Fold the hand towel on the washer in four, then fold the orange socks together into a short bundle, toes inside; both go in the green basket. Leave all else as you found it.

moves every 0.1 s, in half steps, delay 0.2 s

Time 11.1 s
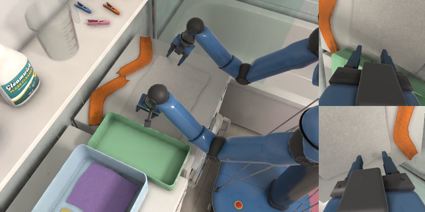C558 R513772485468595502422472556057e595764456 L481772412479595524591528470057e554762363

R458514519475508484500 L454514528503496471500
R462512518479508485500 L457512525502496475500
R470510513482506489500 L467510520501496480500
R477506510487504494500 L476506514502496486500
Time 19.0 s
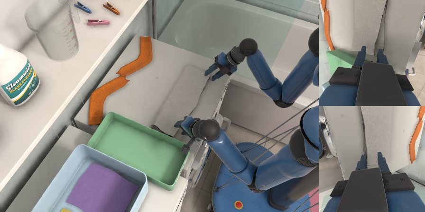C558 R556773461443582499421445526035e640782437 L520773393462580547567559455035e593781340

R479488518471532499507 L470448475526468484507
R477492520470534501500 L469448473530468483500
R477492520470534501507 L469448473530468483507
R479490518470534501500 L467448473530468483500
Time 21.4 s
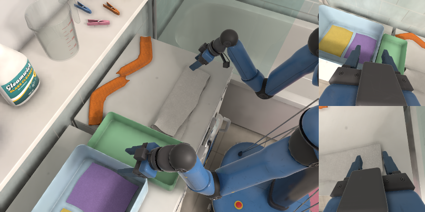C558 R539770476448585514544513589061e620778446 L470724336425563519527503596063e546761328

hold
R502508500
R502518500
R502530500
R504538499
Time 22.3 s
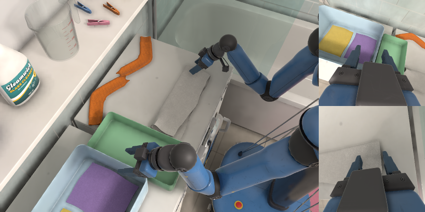C558 R540779476448585514544513589061e626780443 L470724336425563519527503596063e546761329

R502510500
R500502500
hold
hold
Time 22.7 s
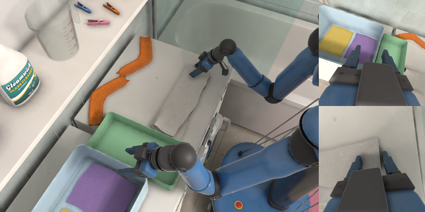C558 R540784476448584514544513589061e630781442 L470724336425563519527503596063e546761329

R500502498498500500489
R497502492
R494502487500500500476
R491502483
R492502485498498500464
R494500487
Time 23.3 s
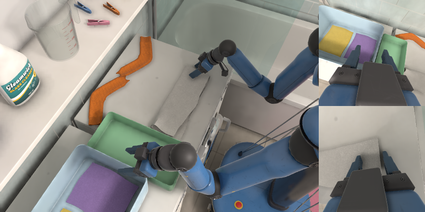C558 R540784475448584514544513589054e630781441 L470724337425563519527504596063e546761329

R494502489500500500490
R494504489500500500490
R494504489500500500490
R494504487500500498492
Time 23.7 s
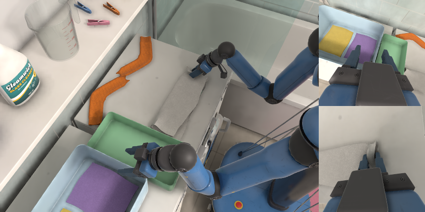C558 R538784472448584513543513589017e629781441 L470724336425563519527503596063e546761329

R494504489500500498493
R497506494500500500495
hold
R500504500
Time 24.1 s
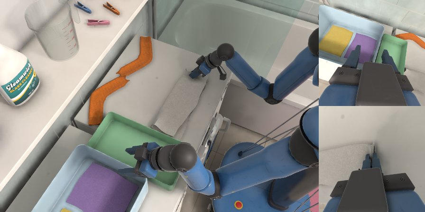C558 R537783470448584513544513589007e629781440 L470724336425563519527503596063e546761329

hold
R500496500500500500500
R498488498502500502500
R495472495507500503500
R494450489511500502500
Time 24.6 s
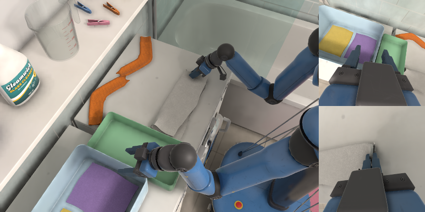C558 R537783470447584513544513589007e629781440 L470724336425563519527503596063e546761329

R493436481511502502500
R488432476511502502500
R485436468511502502500
R481440460511502504500
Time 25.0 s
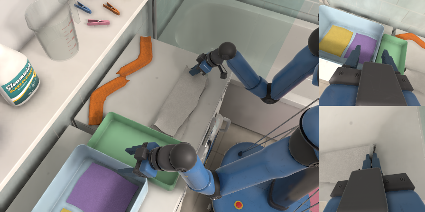C558 R536773467446582519544508589007e624780440 L470724336425563519527503596063e546761329

R478446455509502505500
R476452449507500503500
R473458444505500503500
R472464440505502503500
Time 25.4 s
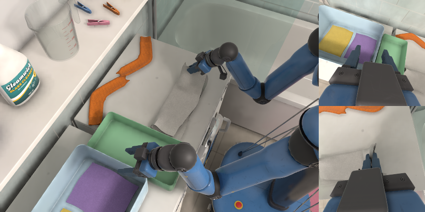C558 R531760459444579526546503589007e614777438 L470724336425563519527503596063e546761329

R472470438
R469476436502502502500
R469484436502502502500
R469490434
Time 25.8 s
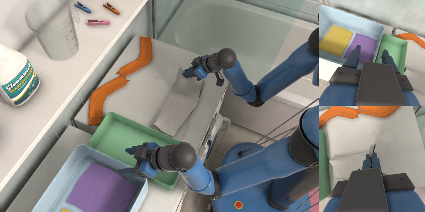C558 R525752446443577529546501589007e604773432 L470724336425563519527503596063e546761329

R469496432502500498500
R469504434503502495500
R469514436505502491500
R471522436506502487500
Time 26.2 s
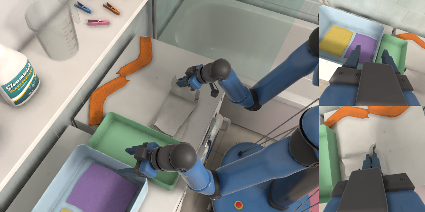C558 R518750431444576531547499588007e598769424 L470724336425563519527503596063e546761329

R472528440508502485500
R475538443509502482500
R478546451511502480500
R481554457513500480500
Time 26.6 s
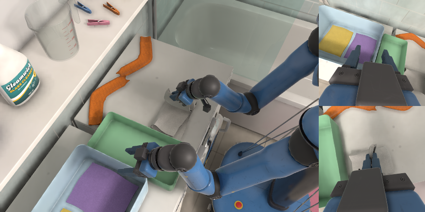C558 R511754417452580536549490587007e593764416 L470724336425563519527503596063e546761329

R484558466513500482500
R488560476513500482500
R493552483515500477500
R496538490516500473500
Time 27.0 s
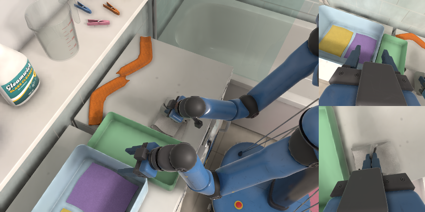C558 R506766408465582544547475584007e590759410 L470724336425563519527503596063e546761329

R499520496513500478500
R500506498506500489500
R500500500
hold
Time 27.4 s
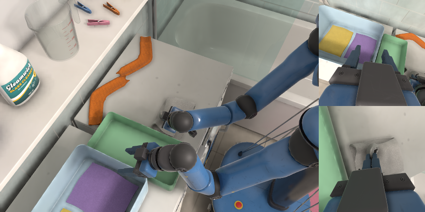C558 R505775405479582554542458581007e585754406 L470724336425563519527503596063e546761329

hold
hold
R500500500500500500523
hold
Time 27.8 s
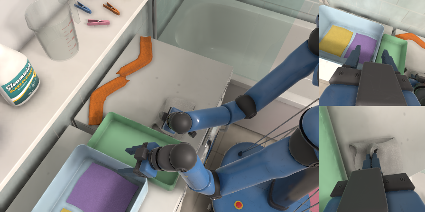C558 R505775405480582554541457580007e585753406 L470724336425563519527503596063e546761329

hold
hold
hold
hold
hold
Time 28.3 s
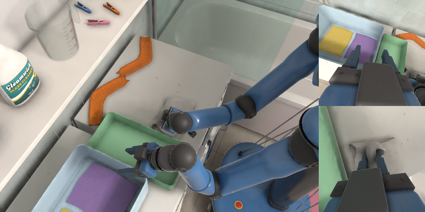C558 R505775405480582554541457580030e585753406 L470724336425563519527503596063e546761329

R499498496495500505500
R497494492490498514500
R496490487484494525500
R495484481477492532500
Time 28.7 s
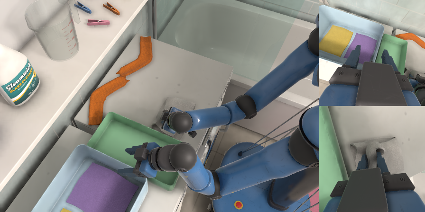C558 R505775404478583552542460581030e585754406 L470725336425563519527503596063e546761329

R493474481477492532500 L502498500
R493464485480492528500 L502498502
R498454498487494518500 L503502508500502500500
R501450516493494509500 L509506517
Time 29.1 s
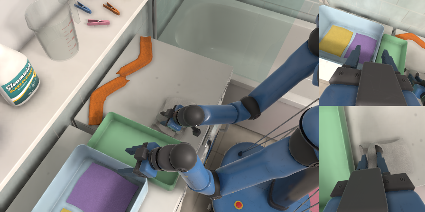C558 R504770401456582537544483588030e592760409 L470724336425563519527503596063e546761329

R509456541497492507500 L518512534498504500500
R517466566497488507500 L524516551498508500500
R522476584495486507500 L531518564498510500500
R525482591495484509500 L535520567498510500500
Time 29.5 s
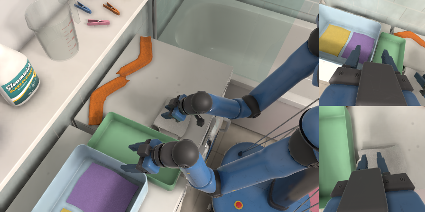C558 R505761406448580530539492592030e593762412 L473727342425563521530504595063e548762331

R525484593497484509500 L535524567500510498500
R525482591497484507500 L533524568501510496500
R525482591497484507500 L533522568501510496500
R525484591497486507500 L535524567501510496500
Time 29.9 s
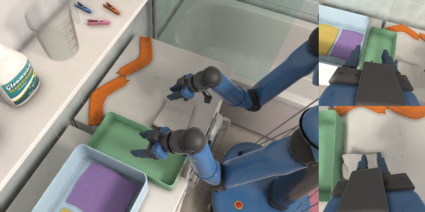C558 R511756429439577519526497596030e600770427 L481732358428564526538504593063e555768340

R527488591497486507500 L540526573501508496500
R529492593499488504500 L543528576501504494500
R531494594500488502500 L543530578501502492500
R531496592500490502500 L545532580500502490503
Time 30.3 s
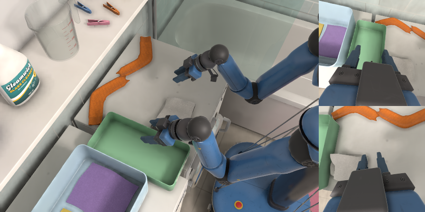C558 R516753446434574511517500599030e603772436 L488737372431566530542503591063e561770345

R531498592500490502500 L547534579500502490500
R531496592500490502503 L546534582500500490500
R531496592500490502500 L546534582498500490500
R531498590500490502508 L545534580496500490500
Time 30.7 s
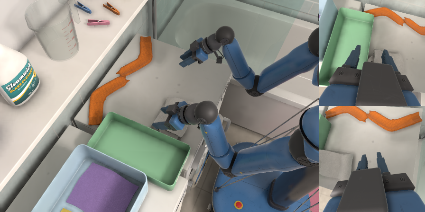C558 R524752467432573505508500600030e608773446 L499744390436571531543499590063e569773352

R530498584500490502500 L543536578494500491500
R529498576500492502506 L541540578491500491500
R525498569500492500500 L541542576486500490500
R525498565502492500500 L538542575482498491500
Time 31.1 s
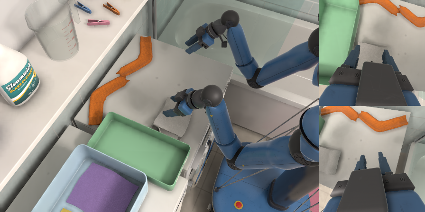C558 R531752486431572500500501600043e611773457 L509753407441576528542500591066e576774360

R524500561502494500500 L536542573483498493500
R523500555500494500500 L533540568487498492500
R517500542 L524528549491500493500
R510500527500498500503 L517518530493500497500
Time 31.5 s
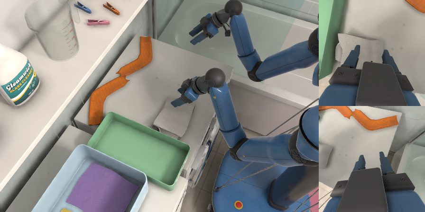C558 R536752500431572496494500600043e613771465 L517762424446582516541509591066e580772368

R506498511 L508508513
hold
hold
hold
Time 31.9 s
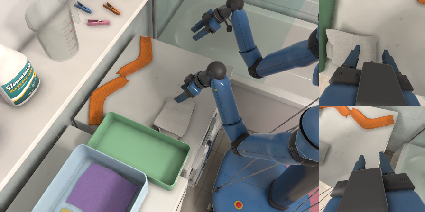C558 R538752506431572495492500600045e614770469 L520766430447584513541512590066e581771372

hold
hold
L498512498495498497500
L493528497493494493500
L491544495491492491500
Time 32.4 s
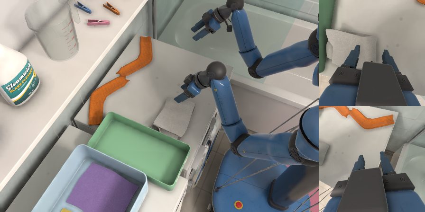C558 R538752506431572495493500600046e614770469 L520766430448584513541512590066e581771372

L491554495486490490500
L493554497487492492500
L498546500489498494500
L502534500493500495500
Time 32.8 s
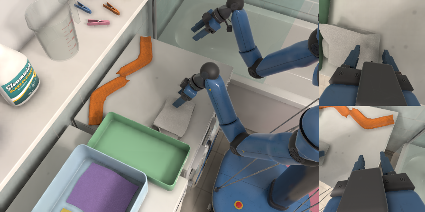C558 R538752505431572495493500600046e614770469 L518776429453588501536518592066e581771372

L502524500
hold
L500504500
hold
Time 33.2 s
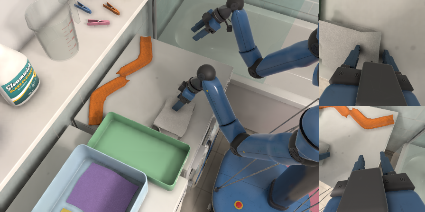C558 R538752505431572495493500600046e614770469 L518783429455589497536521591066e581771372

hold
L499502496500500500486
L496502490
L493502485500500500473
L493502485
L496502487500500498490
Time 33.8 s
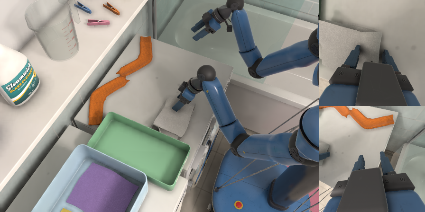C558 R538752506431572495493500600046e614770469 L517783428455589497536521591051e581771371

L493504485500500498490
L493506485500500500490
L493506483500500500490
L493506483500498500490
